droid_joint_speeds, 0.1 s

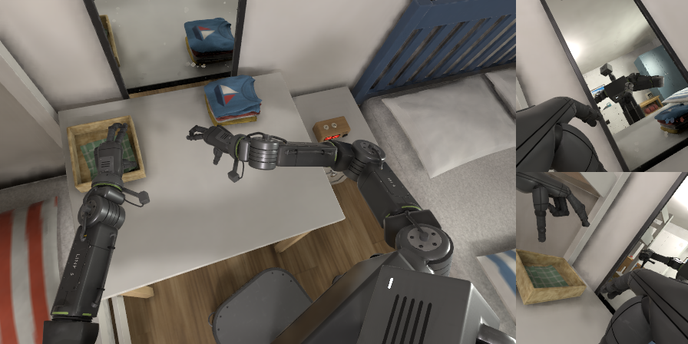R joints 53 35 -59 110 23 -60 57, 590 -48 976, 32 25 -91, 91 20 37, 81, tips 13 -10 103, 20 88 105, 6 89 105, -8 34 55, -18 33 49. L joints 70 45 -79 87 18 -7 73, 683 114 1017, 49 -53 -69, -70 24 -68, 81, tips 13 11 103, 20 -89 104, 6 -90 105, -9 -34 55, -18 -32 50. Torso joints 723. Base. Camera 258 169 1748, 22 -35 -91, -61 -78 15

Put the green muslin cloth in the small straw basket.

[0.01, -0.03, -0.01, -0.03, 0.00, -0.01, 0.00, 0.00, 0.000, 0.000, 0.000, 0.000, 0.000, 0.000, 0.000, 0.000, 0.000, 0.000, 0.000, 0.000, 0.000, 0.000, 0.000, 0.00, 0.00, -0.01, -0.03, 0.01, 0.03, 0.00, 0.00, 0.000, 0.000, 0.000, 0.000, 0.000, 0.000, 0.000, 0.000, 0.000, 0.000, 0.000, 0.000, 0.000, 0.000, 0.000, 0.000, 0.000, 0.000, 0.00]
